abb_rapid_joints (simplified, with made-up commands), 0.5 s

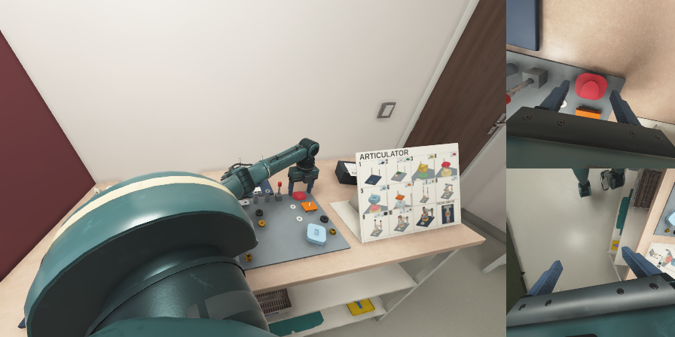R joints 137 37 -105 100 -52 98 -119, 389 -148 372, 0 0 -100, 0 100 0, 110. L joints 51 46 -32 61 53 -99 -109, 534 465 37, 0 0 -100, 95 -31 0, 75. Torso joints 424. Base. Head 60 32. Camera 74 77 514, 42 73 -53, 86 -50 0
T_ROB_R: MoveAbsJ [136.6,36.6,-104.8,99.7,-51.5,98.2,-119.0], v10, fine, tool0;
T_ROB_R: g_MoveTo 110.0;
T_ROB_L: MoveAbsJ [51.2,45.5,-32.4,60.9,53.4,-98.7,-109.1], v10, fine, tool0;
T_ROB_L: g_MoveTo 75.3;
Set_torso [424.3];
Set_base [0.0,0.0,0.0];
Set_head [59.8,32.3];

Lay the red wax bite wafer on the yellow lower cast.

T_ROB_L: MoveAbsJ [50.2,45.0,-32.6,59.9,53.1,-97.0,-109.4], v30, fine, tool0;
Set_base [0.1,0.0,0.0];
Set_head [59.7,32.3];
